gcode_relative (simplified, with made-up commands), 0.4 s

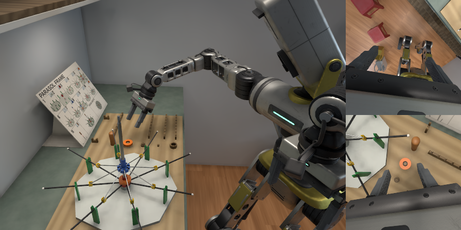R 415 -487 135, 51 8 -86, 22 -97 5, 62. L 282 199 322, 0 0 -100, 0 -100 0, 110. Base. Camera 650 372 701, -38 -77 -52, -90 43 3

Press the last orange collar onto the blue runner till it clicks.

T1 G91 G1 X1.3 Y-16.7 Z-17.3 A4.1 B-6.5 C18.4 S61.6
